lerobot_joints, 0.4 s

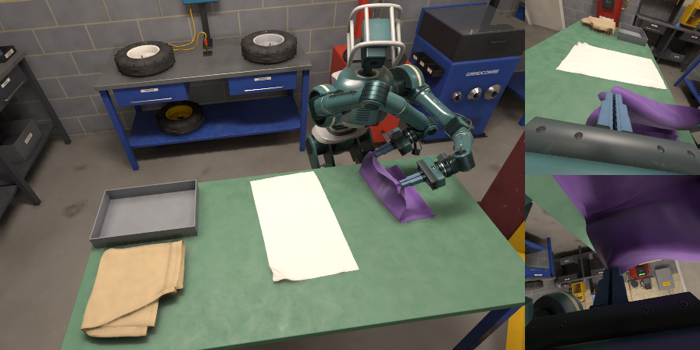R joints 126 -7 -124 99 -46 112 5, 310 -103 957, -21 -83 -51, 97 -24 -1, 2. L joints 75 10 -65 66 -57 64 -61, 505 -136 974, -23 -90 -38, -97 25 0, 3. Torso joints 286. Base. Camera 1102 -878 1823, -69 24 -69, 37 93 -5
{"right_j1.pos": 126.3, "right_j2.pos": -7.4, "right_j3.pos": -123.9, "right_j4.pos": 99.0, "right_j5.pos": -46.0, "right_j6.pos": 112.3, "right_j7.pos": 4.6, "right_grip.pos": 2, "left_j1.pos": 75.0, "left_j2.pos": 9.7, "left_j3.pos": -64.8, "left_j4.pos": 65.7, "left_j5.pos": -56.5, "left_j6.pos": 64.2, "left_j7.pos": -61.5, "left_grip.pos": 2, "t1.pos": 286.4, "forward.pos": 0.0, "left.pos": 0.0, "turn_left.pos": 0.0}

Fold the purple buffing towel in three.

{"right_j1.pos": 129.7, "right_j2.pos": -4.9, "right_j3.pos": -127.7, "right_j4.pos": 105.7, "right_j5.pos": -46.1, "right_j6.pos": 107.7, "right_j7.pos": 3.5, "right_grip.pos": 4, "left_j1.pos": 74.7, "left_j2.pos": 4.4, "left_j3.pos": -66.5, "left_j4.pos": 63.1, "left_j5.pos": -58.2, "left_j6.pos": 60.9, "left_j7.pos": -61.1, "left_grip.pos": 5, "t1.pos": 286.0, "forward.pos": -0.1, "left.pos": -0.2, "turn_left.pos": 0.0}
